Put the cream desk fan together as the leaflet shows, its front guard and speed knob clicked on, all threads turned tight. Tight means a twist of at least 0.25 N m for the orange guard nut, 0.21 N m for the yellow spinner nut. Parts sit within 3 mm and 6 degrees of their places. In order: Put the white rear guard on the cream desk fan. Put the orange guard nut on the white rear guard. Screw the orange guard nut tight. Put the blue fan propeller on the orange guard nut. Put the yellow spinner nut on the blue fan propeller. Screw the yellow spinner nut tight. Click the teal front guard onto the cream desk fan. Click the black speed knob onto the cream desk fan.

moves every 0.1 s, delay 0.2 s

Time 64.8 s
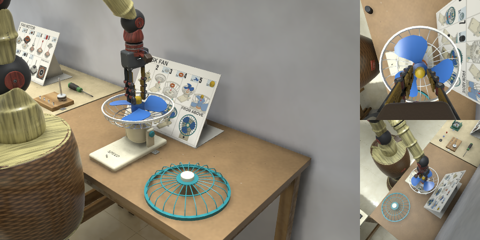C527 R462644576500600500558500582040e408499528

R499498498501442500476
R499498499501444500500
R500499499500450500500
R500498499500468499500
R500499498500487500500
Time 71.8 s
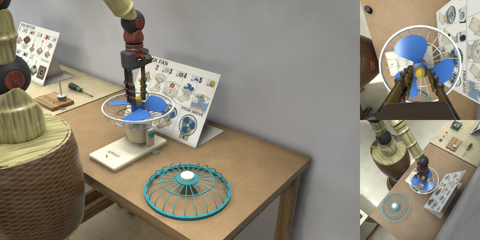C527 R462644576500600500558500582040e408499528

R500499499501442500476
R500499499501445500500
R499499498500451500500
R500498498500469500500
hold
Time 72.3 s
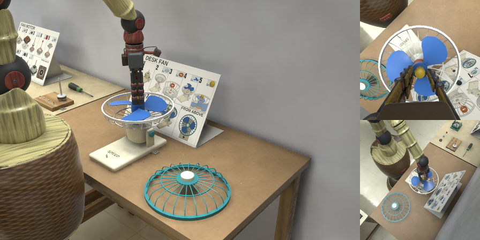C527 R462644576500600500465500594037e408499528

R500498499500498500500
hold
hold
hold
R500498499500523500500
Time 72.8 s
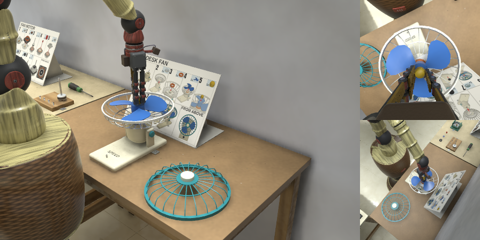C527 R462644576499600500454500589028e408499528

R500498499500546500500
R500498499500558500500
R500498498500559500500
R500498498500559500500
R500498498500559500500
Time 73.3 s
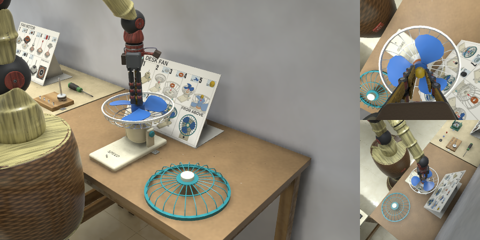C527 R462644576500600500524500597027e408499528

R500498498500559500500
R500498498500559500500
R500498498500558500500
R499498498500558500500
R499498498500559500500
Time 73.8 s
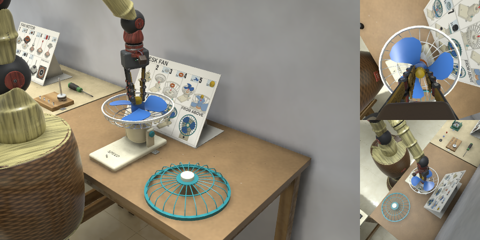C527 R462644576500600500596500529027e408499528

R499498498500559500500
R499498498500559500500
R499498498501559500500
R499498498501559500500
R499498498500559500500
